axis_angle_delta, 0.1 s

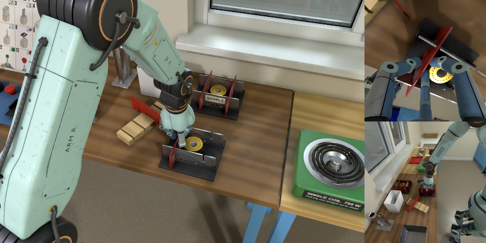R 441 101 886, 12 7 -99, 41 -91 -2, 18, tips 0 -17 146, 15 9 146, -14 8 146. Base. Camera -11 -336 1624, 50 47 -73, 67 -74 -2

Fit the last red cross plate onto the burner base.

position: 0.0 0.0 0.5; rotation: -0.01 0.03 1.00 0.2; gripper: 1.9; thumb: 0.0 -0.1 0.0; index: 0.1 0.1 0.0; middle: 0.0 0.0 0.0
base: 0.0 0.0 0.0
